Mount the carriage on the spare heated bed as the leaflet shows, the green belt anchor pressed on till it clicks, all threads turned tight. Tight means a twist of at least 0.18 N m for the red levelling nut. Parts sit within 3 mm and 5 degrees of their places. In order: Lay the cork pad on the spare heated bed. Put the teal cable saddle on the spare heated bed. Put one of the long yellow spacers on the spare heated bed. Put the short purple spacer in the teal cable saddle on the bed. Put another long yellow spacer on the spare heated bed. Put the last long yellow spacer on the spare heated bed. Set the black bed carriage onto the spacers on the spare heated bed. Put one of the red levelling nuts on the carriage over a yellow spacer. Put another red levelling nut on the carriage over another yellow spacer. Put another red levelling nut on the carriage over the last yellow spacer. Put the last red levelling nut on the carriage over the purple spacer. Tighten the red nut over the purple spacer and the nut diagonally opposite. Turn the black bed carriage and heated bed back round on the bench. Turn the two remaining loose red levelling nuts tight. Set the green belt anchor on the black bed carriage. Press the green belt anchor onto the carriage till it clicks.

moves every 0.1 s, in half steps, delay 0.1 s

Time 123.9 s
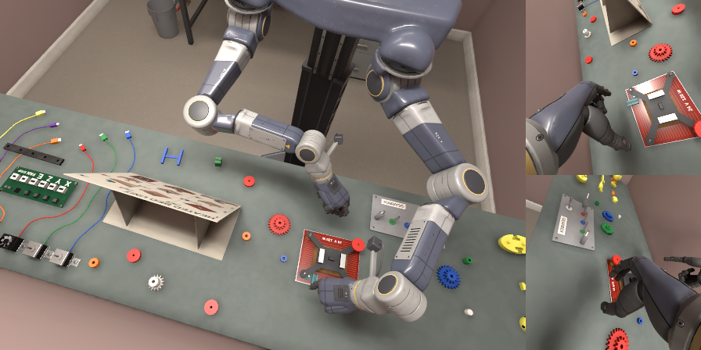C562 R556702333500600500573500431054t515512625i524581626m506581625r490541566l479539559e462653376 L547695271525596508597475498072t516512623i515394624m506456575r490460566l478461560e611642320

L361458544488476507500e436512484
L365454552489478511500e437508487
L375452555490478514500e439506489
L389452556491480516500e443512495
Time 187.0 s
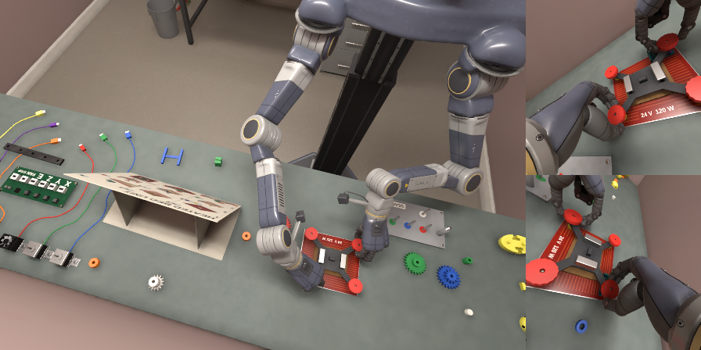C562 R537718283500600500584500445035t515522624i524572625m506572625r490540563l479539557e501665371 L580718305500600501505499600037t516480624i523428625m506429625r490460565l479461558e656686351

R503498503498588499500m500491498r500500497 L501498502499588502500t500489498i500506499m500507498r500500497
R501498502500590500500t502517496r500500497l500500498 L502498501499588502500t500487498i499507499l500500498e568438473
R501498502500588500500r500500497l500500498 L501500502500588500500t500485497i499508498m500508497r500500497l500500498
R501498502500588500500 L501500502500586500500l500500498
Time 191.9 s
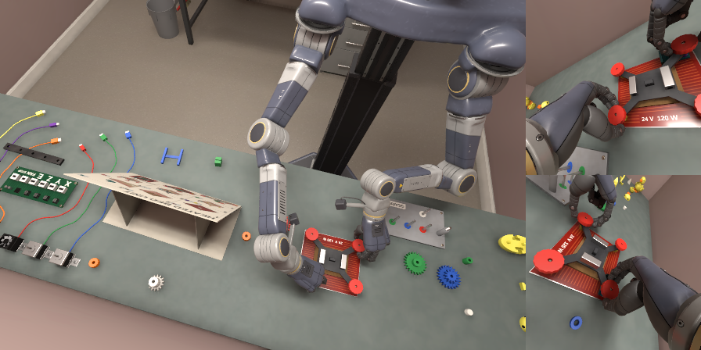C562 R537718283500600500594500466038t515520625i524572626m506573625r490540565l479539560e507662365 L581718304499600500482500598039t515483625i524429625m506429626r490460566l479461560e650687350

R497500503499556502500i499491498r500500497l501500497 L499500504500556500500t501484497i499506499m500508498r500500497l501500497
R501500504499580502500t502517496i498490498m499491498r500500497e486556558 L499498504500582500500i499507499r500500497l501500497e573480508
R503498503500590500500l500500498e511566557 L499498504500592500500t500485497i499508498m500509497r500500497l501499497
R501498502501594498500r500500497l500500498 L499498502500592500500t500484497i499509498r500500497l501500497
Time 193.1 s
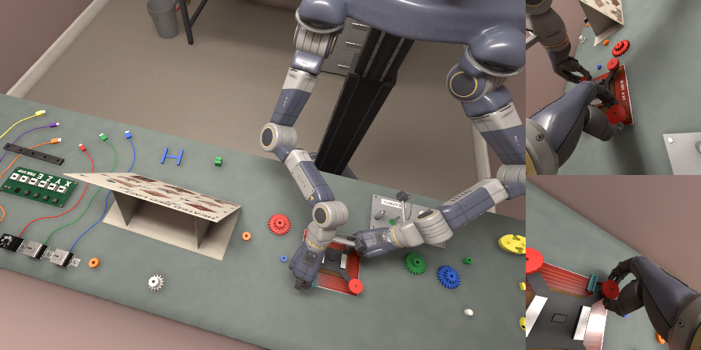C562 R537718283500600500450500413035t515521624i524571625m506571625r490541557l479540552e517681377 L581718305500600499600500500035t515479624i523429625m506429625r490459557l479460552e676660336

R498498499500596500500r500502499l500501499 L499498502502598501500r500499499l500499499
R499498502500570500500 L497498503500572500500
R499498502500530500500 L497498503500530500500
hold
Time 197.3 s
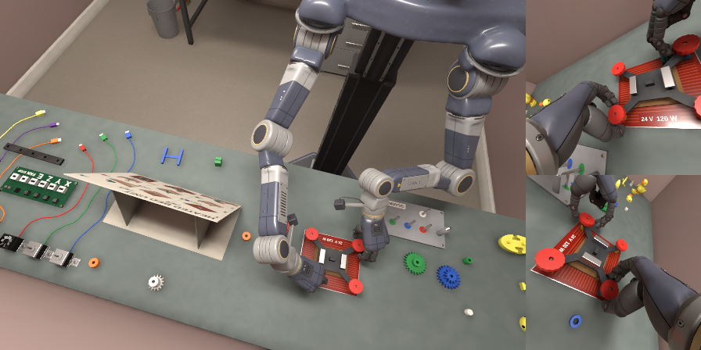C562 R537718283500600500595500469047t515516624i524577625m506578625r490540566l479539559e509662364 L580718305500600500479500598047t515484624i523422625m506422626r490459566l479460559e649687350

R501498502500502500500t500505500i500495500m500495500 L501498502500502500500t500495500i500505500m500505500
Rt500505500i500495500m500495500 L501498502500504500500m500505500
R501498504498504501500t500505500i500495500m500495500 L499500502500504500500t500495500i500504500m500505500
Rt500499500i500498500m500495500 Lt500501500i500504500m500506500
R499498504500504500500t500501500i500499500m500499500 L501498502498504499500i500504500m500501500
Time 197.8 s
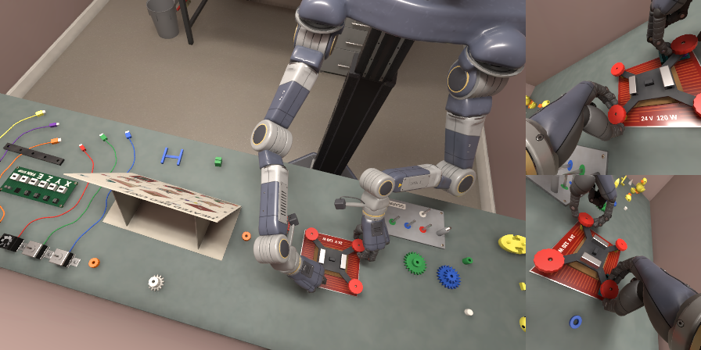C562 R537718283500600500594500467038t514519625i524572626m506572626r490540566l479539559e508664365 L580718305500600500482500598038t515480625i523427625m506427626r490459566l479460559e649687350

R499498502500514500500t501508499i499496499m500497499 L499500504500514500500t500495499i500501500m500502499e515496498
R499498504500528500500t502515497i499493499m500495498r500500497l500500498 L498500506500528500500t500487498i500502499m500504498r500500498l500500499
R499500504500554500500t502519496i499491498m500492497l501500497 L499498504500556500500t501482496i499507498m500508497r500500497l500500497
R501500504500580500500t502517496r500500497 L499498504500582500500i499508498m500509497e575480508
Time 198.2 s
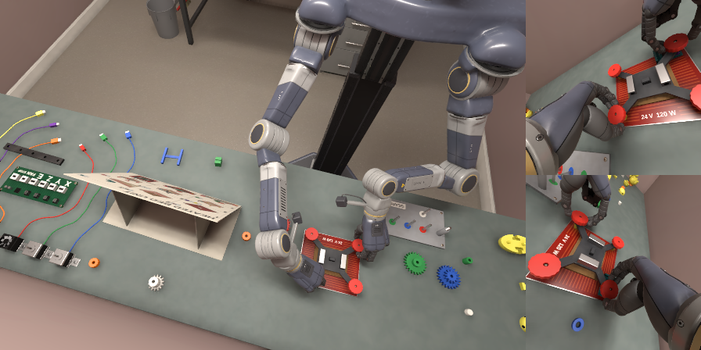C562 R537718283500600500590500456036t514521624i524572625m506572625r490540565l479539559e507666368 L580718305500600500493500600037t516480624i523427625m506428626r490459565l479460559e652687351

R503498503500592500500t502517496i499490498m500491497r500500497l501501497e503558557 L499498502499592502500i499509498m500510497r500500497l501500498
R503498503501594498500 L501498502499592502500t501484497r500500497l501499498
R502498501500592500500t504518496r500500497l500500498 L501498502499592502500l500499498
R502498501500592500500r499500497l500500498 L499498502500592500500r500500497l500500498e555422451
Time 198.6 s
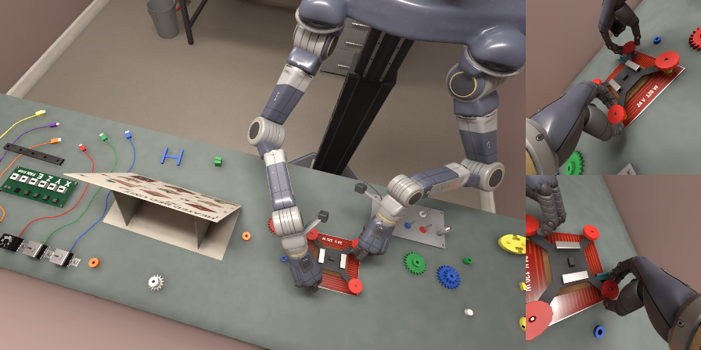C562 R537718283500600500545500411035t513521624i524571625m506571625r491540561l479540555e506678380 L580718305500600500555500583035t516479624i523428625m506429625r490460561l479460555e669680351

R502498501500590500500 L499498502500590500500l500500498
R502498501500588500500 L499498502500586500500r500499497l500499498
R501498502499586502500r500501499l500501498 L499498502500584500500
R501498502499586502500 L500498500500586500500
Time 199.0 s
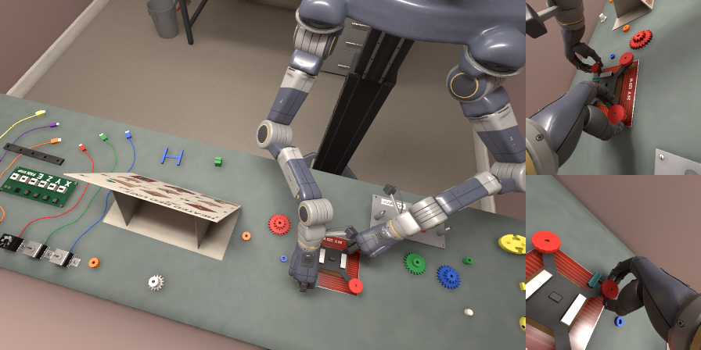C562 R537718283501600500479500402035t514521624i524571625m506571625r490540558l479540553e514683381 L580718305501600500595499530035t516479624i523428625m506429625r491459558l479459553e678664340

R500498500501588502500 L499498502501588502500r499499499l500499499
R500498500502594501500r500501499l500501499 L499498502501594502500
R499498502500596500500 L497498503500596500500
R499496502499566502500 L497498503500568500500
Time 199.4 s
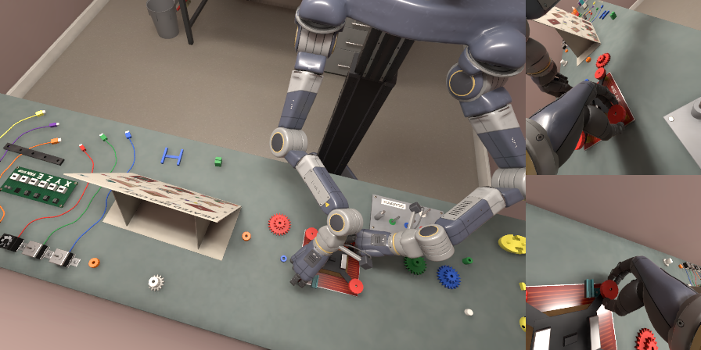C562 R537718283501600500423500437035t514521624i524571625m506571625r490541557l478541551e525679372 L581718305500600500594500465035t516479624i523428625m506429625r490458557l478458551e669660332

R501496502501528502500m500493498r500502499
hold
L499496504500500500500
hold
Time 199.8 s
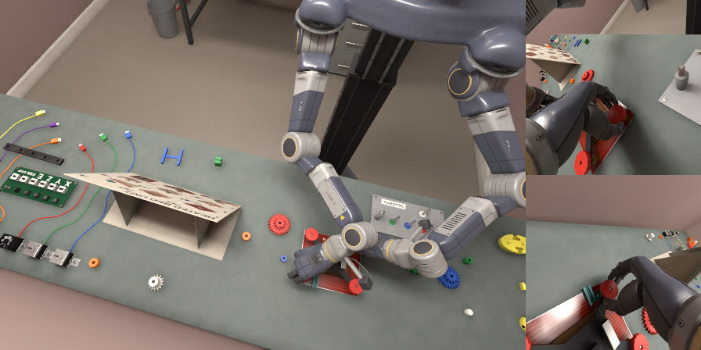C562 R537718283500600500407500463035t515521624i524571625m506571625r490543556l478542551e531674366 L580718305500600500579500439035t516479624i523428625m506429625r490458557l478458551e662658328

R499498504t503516497i498492498 L499498504t499486497i500507499m500508498r500499499
R499498504500498500500t501507499i499497499m500497499 Lt500494499i500503500m500503499
R499498504500496500500t500499500i500501500m500501500 L499498504500498500500t500501500i500499500m500499500r500501500
R499498502500490500500t500498500i500502500m500502500 L499498504500490500500t500502500i499498500m500498500r500501501e506496502
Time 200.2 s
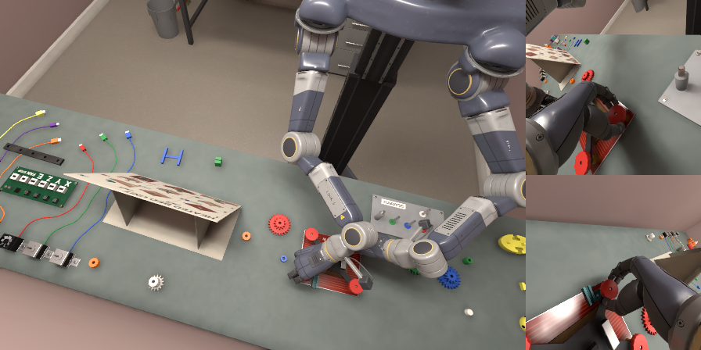C562 R537718283500600500408500462036t515520624i524572625m506571625r490543556l478542551e531674366 L580718305500600500579500439036t516480624i524428625m507428625r490457556l478458551e662658328

R501498498500482500500t500497500i500503500m500503500 L501498504500480500500t500502500i500497500m500497500e517498507
R501498498500452500500t500496500i500504500m500504500e464518523 L501498502500452500500t500503500i500496500m500496500
R499500502501418498500i500504500m500504500r500498504l500499503 L499500502500420500500i500498500
R498500506501408498500t500498500m500503500 L499500502498408499500i500499500m500497500r500500502l500501502
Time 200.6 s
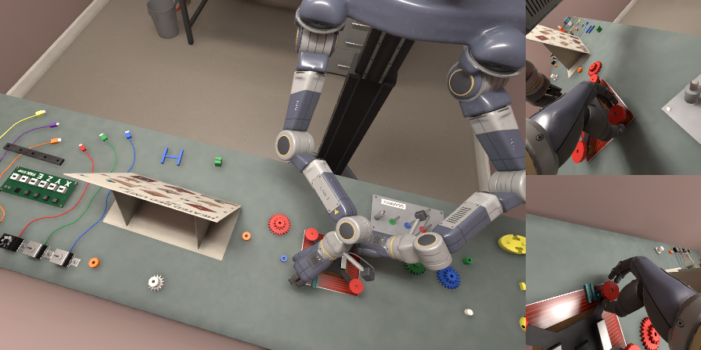C562 R537718282500600501428500431046t515516624i524577625m506576625r490542557l478541551e523679372 L581718305500600500596500472045t516484625i523424625m507424625r490458557l478458551e671660333

R499498504500412500500r500498507l501498506 L499498504500410500500i500499500r500502503l500501503e542526545
R498498501498414499500l500499504 L499498504500414500500r500501506l501502505e525538546
R498498501498416499500r500500503l500500503 L499498502500416500500i500499500r500500504l500501503
R498498501500418500500r500500502l500500502 L498498501500416500500t499500500i500499500r500500502l500500503
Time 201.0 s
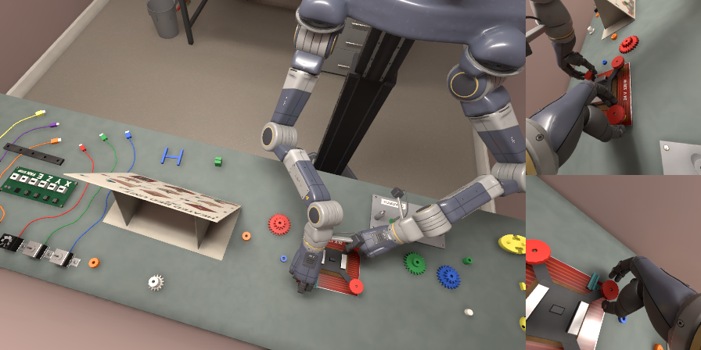C562 R537718283500600500478500402048t515515624i524578625m507578625r490540563l478539557e516682380 L581718305500600500596500529046t516484625i523423625m507422625r490460562l478460556e677665340

R499500504500414500500r500500502l501499502e459482499 L499500502500412500500r500500502l500500502
R499500504500408500500t500501500l501500501 L500498500500408500500r500500502
R498498501500406500500r500500501l501500501 L501498498499406498500r500500502
R498498501501406498500l500500501 L500500500499406498500r500500502l500501501
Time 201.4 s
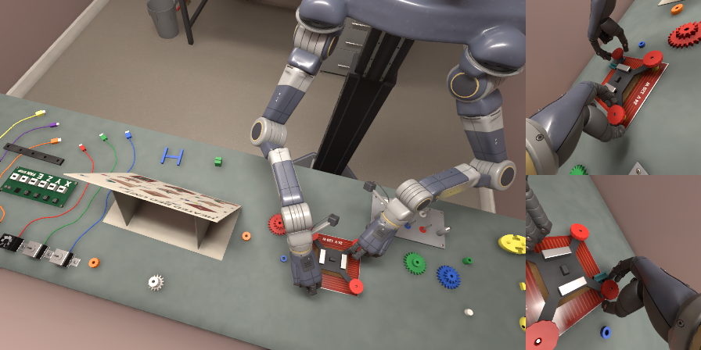C562 R537718283499600500551501414047t515516624i524578625m507578625r490541565l479539559e506677379 L580718305499600500549500587047t515484625i523423625m507422625r490460564l478460558e668682352

R499500502501410498500 L502502501501408498500e418538504
R501498502500416500500 L504502501501414498500
R501496502500422500500 L501502502501424498500l501500501
R503496503498450499500 L501502504501452498500
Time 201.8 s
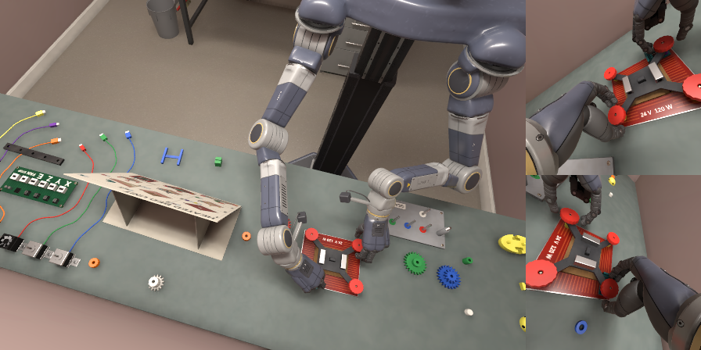C562 R537718283499600501589501455047t515516624i524578625m507578625r490540566l479539560e507668369 L580718305499600500494500600047t515484625i523422625m507422625r490460566l478461559e655687353

R503496503498482499500 L501500502501482498500
hold
hold
R501500504500502500500t500503500i500496500m500497500 L501500502t500496500i500503500m500504500
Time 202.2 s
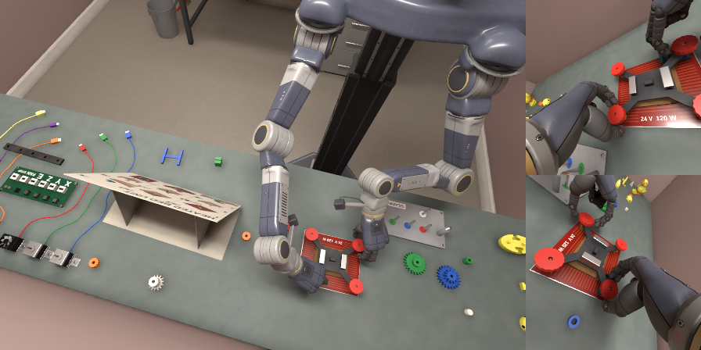C562 R537718283500600500595500469047t515516624i524578625m507578625r490540566l479539560e510662364 L580718305499600500479500598047t515484625i523422625m507422625r490460566l479461560e648688351

R503502505t500505500i500495500m500495500 L502500501500502500500t500495500i500504500m500505500
R501500504500504500500t500505500i500495500m500495500 L502500501500504500500t500495500i500504500m500505500
R501498502500504500500t500505500i500495500m500495500 Lt500495500i500504500m500505500
Rt500499500i500498500m500495500 L501498502498504499500t500501500i500504501m500501500
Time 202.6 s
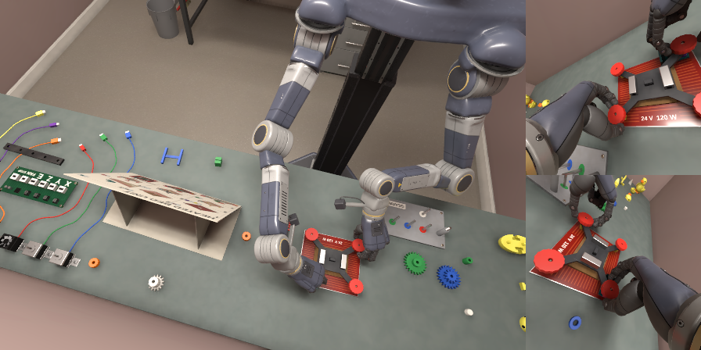C562 R537718283500600500594500467038t515520625i524572626m507573626r490540566l479539560e510663365 L580718305499600500481500598038t515480625i524427625m507427626r490460566l479461560e649688351

R501498502500504500500t500506499i499497499m500497499 L501498502498506499500t500499499i500499500m500501499
R499498504500514500500t501513497i499495499m500496498r500500497l500500497 L499500504500514500500t500492498i500502499m500504498r500500499l500500499e512496495
R496498505500528500500t502519495i499493498m499494497l501500497 L496500505500526500500t501485497i499505498m499507498r500500497l500500497
R496500505499556502500t502518496m499493497r500500497 L499498504500554500500t501482496i499508498m499509497
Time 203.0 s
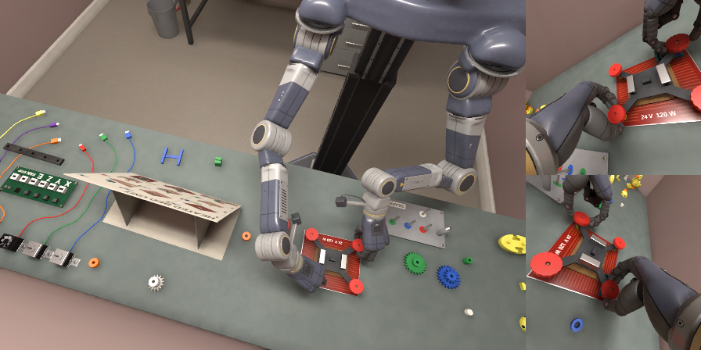C562 R537718283500600500592500460036t514521624i524572625m507572625r490540564l479539558e509665366 L580718305500600500489500599037t515479624i524427625m506427625r490460565l479461559e651688351

R499498504499582502500i499490498m500491497r500500497l501501497 L499498504500582500500m500509498r500500497l501500497e574480510
R501498504500592500500 L501498502500592500500r500500497
R501498502501592498500r500500497l500500498 L501498502500592500500t500484497r500500497l501499498
R502498501500592500500m499491498r500500497l500500498 L501498502499592502500r500500497l500500498e570436465
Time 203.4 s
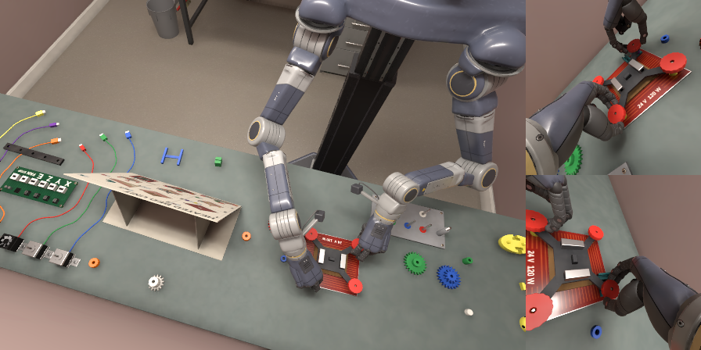C562 R537718283499600500553501415035t514522624i524572625m507572625r491540561l479540555e506676378 L580718305500600500547500588035t516478624i523427625m506428625r490460561l479460555e664684353

R502498501500592500500 L501500502502592501500
R501498502498590499500i498491498r499501498l500501498 L501500502502590501500r500499497l500500498
R501498502500588500500 L499498502502588501500
R499498502502586501500 L499498502500586500500
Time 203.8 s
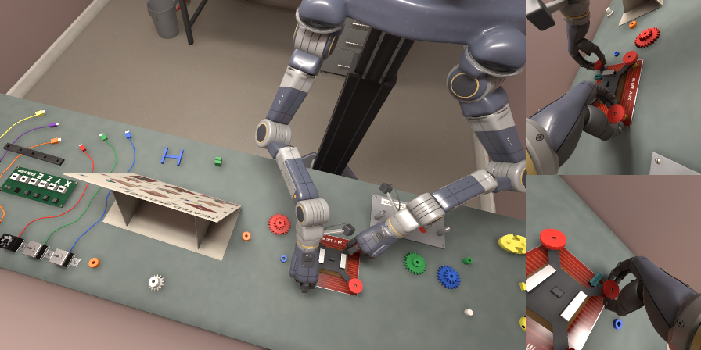C562 R537718283500600500487500401035t514521624i524571625m506572625r490541558l479540552e512682382 L580718305501600500593500538035t515478624i523427625m506427625r490459558l479460553e677668344

R499498502501586502500t503517496r500501499l500501499e541482457 L500498500499586502500i499508499r499499499l500499499
R499498502499588502500 L499498502501588502500
R499498502500594500500 L499498502500592500500
R499498502500596500500r500501499 L499498502500596500500m500510497r500499499l500499499
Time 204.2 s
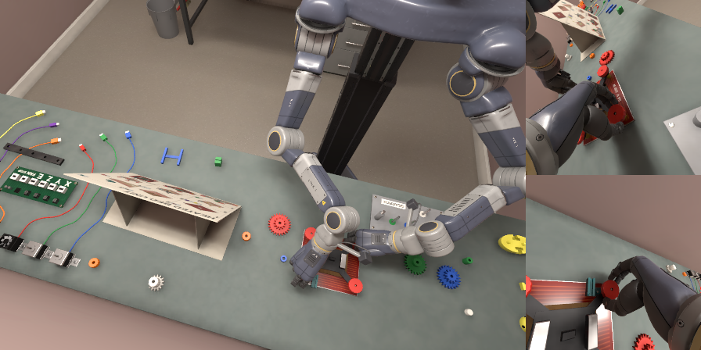C562 R537718283500600500429500430035t515521624i524571625m506571625r490542557l478541551e521680375 L581718305500600500596500473035t515478624i523427625m506427625r490458557l478459552e673660334

R501496502500566500500 L497498503500568500500
R501496502500526500500
L499498504500504500500
hold
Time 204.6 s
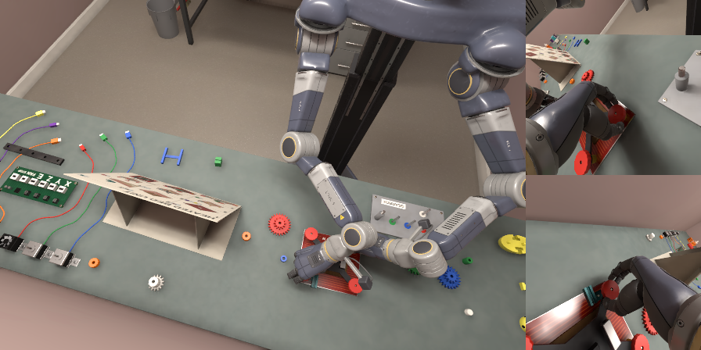C562 R537718283500600500407500462035t515521624i524571625m506571625r490543556l478542551e530674366 L580718305500600500579500439035t516478624i523428625m506428625r490458556l478458551e662658328

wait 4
R499496502 L499498504
hold
hold
Rt501511498i500495499m500495498 Lt499490498i500504499m500505499
R499496502500496500500t500502500i500499500m500499500 L499498504500496500500t500498500i500501500m500501500
R499496502500488500500t500499500i500501500m500501500 L499498504500488500500t500501500i500499500m500499500
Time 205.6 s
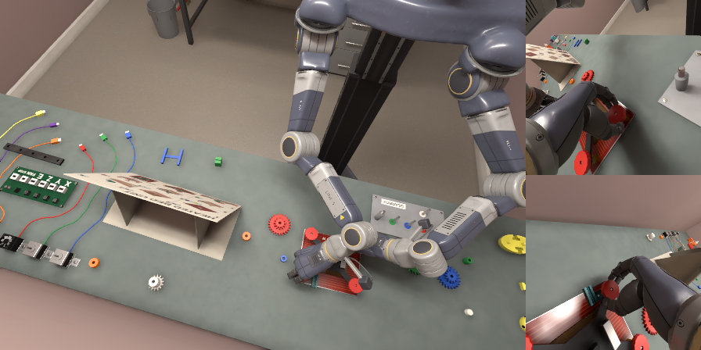C562 R537718283500600500407500462036t515521624i524571625m506572625r490543556l478542551e530674366 L580718305500600500579500439036t515479624i523428625m506428625r490458556l478458551e662658328

R498496501500476500500t500498500i500502500m500502500 L499498504500476500500t500502500i500497500m500497500
R497496503500446500500t500497500i500504500m500504500e457524529 L499498502498446499500t501503500i500496500m500496500e541508524
R497498503500416500500t500497500i500504500m500504500 L501500502498416499500t501504500i500496500m500495500r500501501l500501501
R498500506500408500500t500497500 L501498504500408500500t500503500m500497500r500503503
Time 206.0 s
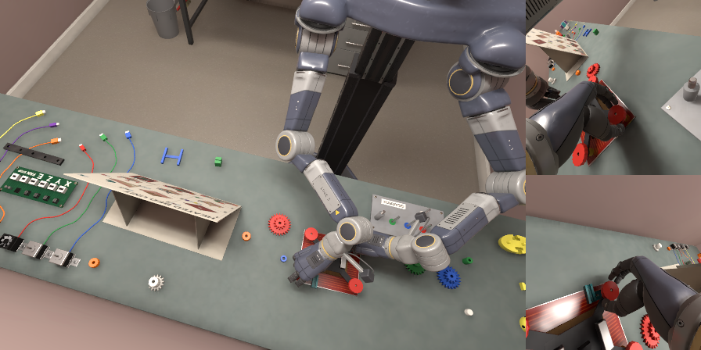C562 R537718283500600500419500442042t515518624i524574625m506574625r490543556l478542551e525677370 L580718305500600500591500458042t515482625i524425625m506425626r490458556l478458551e668660331

R499500504500412500500t500498500 L499498504500410500500r500501506l501502505e534536549
R499500502500414500500t500499500i500501500m500501500r500498503l501498502 L498498501500412500500r500501505l501501503
R499500502500414500500r500498506l501498506 L498498501500414500500l501501505
R497500503500414500500t500501500r500498506e457488513 L499500502500414500500r500500502l500501504
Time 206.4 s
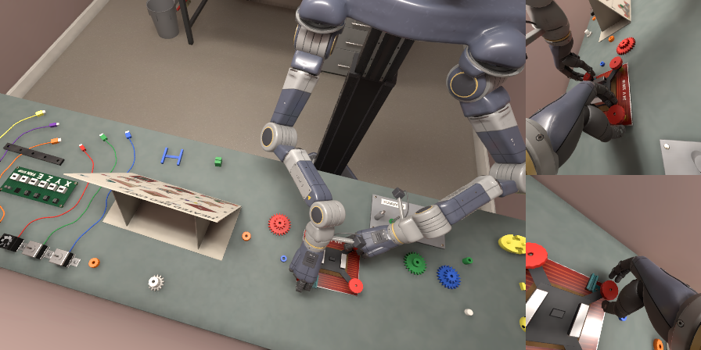C562 R537718283499600500481500402047t515515624i524577625m506578625r490541558l479540552e513682381 L580718306500600500594500533047t515485625i524423625m506422626r490460562l478460555e677668344

R497498503501410498500m501500500r500500502l500499503 L500498500500410500500r500500502e461572549
R498498501501408498500r500500502l500500502 L500498500500406500500r500500502
R498498501500406500500r500500502l500500502 L500500500499406498500r500500502l501500501
R498500501500406500500 L502500501499406498500r500500502e420546511
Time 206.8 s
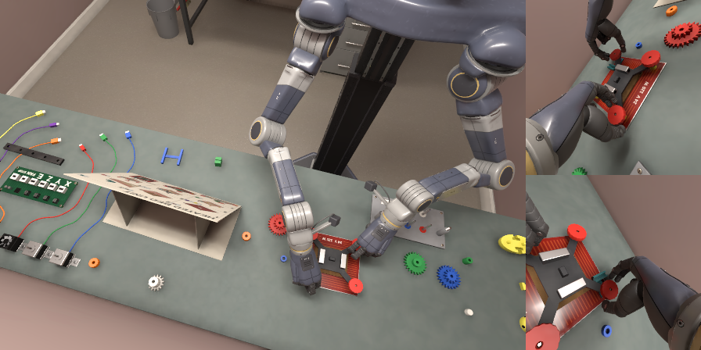C562 R537718283499600500540501408047t515516624i524577625m506578625r490540562l479539557e506678380 L580718306499600501560500580047t515485625i524423625m506422626r490460564l478461559e670680352

R499500502501410498500r500500502l500500502 L502502501501410498500
R501498502501414498500r500500502 L502502501501414498500
R503496503500430500500 L503502505501428498500e433504479
R503494503498462499500 L503502505501462498500
